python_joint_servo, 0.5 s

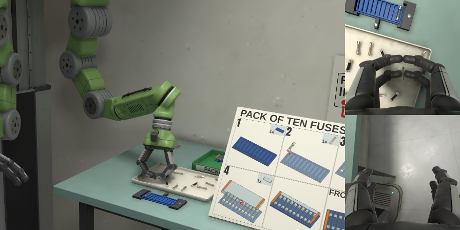R joints 58 -36 31 126 91 -141 96, 321 -320 56, 53 20 -82, 15 -98 -13, 126, tips 18 -74 147, 18 74 147, -18 74 147, -18 -74 147. L joints -1 -23 55 80 64 -127 77, 469 108 9, 15 -32 -93, -91 -42 0, 0, tips 18 7 131, 18 -7 131, -18 -9 131, -18 11 130. Torso joints 656. Base. Camera 1387 -953 590, -61 75 -26, 77 64 4
right.servo_j([1.016, -0.629, 0.539, 2.208, 1.581, -2.455, 1.668])
right.gripper.move(0.126)
right.move_thumb(0.018, -0.074, 0.147)
right.move_index(0.018, 0.074, 0.147)
right.move_middle(-0.018, 0.074, 0.147)
right.move_ring(-0.018, -0.074, 0.147)
left.servo_j([-0.022, -0.401, 0.963, 1.389, 1.120, -2.215, 1.340])
left.gripper.move(0.000)
left.move_thumb(0.018, 0.007, 0.131)
left.move_index(0.018, -0.007, 0.131)
left.move_middle(-0.018, -0.009, 0.131)
left.move_ring(-0.018, 0.011, 0.130)
torso.move(0.656)
base.move(0.000, 0.000, 0.000)

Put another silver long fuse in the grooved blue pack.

left.servo_j([-0.023, -0.418, 1.020, 1.383, 1.159, -2.271, 1.389])
left.move_thumb(0.018, 0.005, 0.129)
left.move_index(0.018, 0.000, 0.128)
left.move_middle(-0.018, -0.003, 0.128)
left.move_ring(-0.018, 0.005, 0.128)
